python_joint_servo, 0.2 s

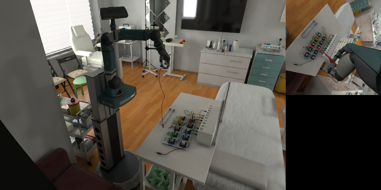R joints -17 -10 99 64 -69, 462 99 1439, 33 -49 -81, 28 87 -41, 1, tips 18 36 106, 18 57 108, 7 45 62. Torso joints 796. Base. Camera 1026 -962 1915, -51 71 -49, 82 57 -3
arm.servo_j([-0.305, -0.174, 1.734, 1.117, -1.205])
arm.gripper.move(0.001)
arm.move_thumb(0.018, 0.036, 0.106)
arm.move_index(0.018, 0.057, 0.108)
arm.move_middle(0.007, 0.045, 0.062)
torso.move(0.796)
base.move(0.000, 0.000, 0.000)

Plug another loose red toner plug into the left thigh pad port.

arm.servo_j([-0.315, -0.177, 1.742, 1.132, -1.201])
arm.gripper.move(0.000)
arm.move_thumb(0.018, 0.041, 0.104)
arm.move_index(0.019, 0.051, 0.105)
